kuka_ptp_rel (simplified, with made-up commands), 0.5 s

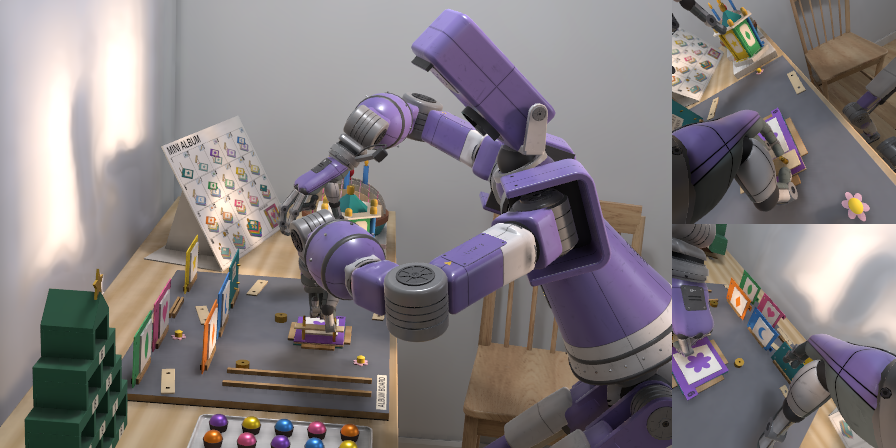R joints 138 54 -92 127 75 -69 53, 480 -103 172, 0 0 -100, 91 42 0, 96, tips 15 -12 123, 24 105 124, 6 106 125, -10 40 66. L joints 103 50 -73 113 96 -75 -27, 427 112 39, -12 18 -98, -4 98 18, 8, tips 17 -30 105, 18 -62 108, 7 -45 64, -10 -43 56. Torso joints 329. Base. Camera 365 1854 763, 4 -96 -28, -100 -5 6

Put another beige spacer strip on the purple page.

R: PTP_REL {A1 -0.03, A2 -0.04, A3 -0.02, A4 -0.09, A5 0.00, A6 0.03, A7 -0.05}
L: PTP_REL {A1 -1.82, A2 -0.15, A3 -0.58, A4 -0.98, A5 -1.14, A6 1.37, A7 -0.74}
L: GRIP(5.9)
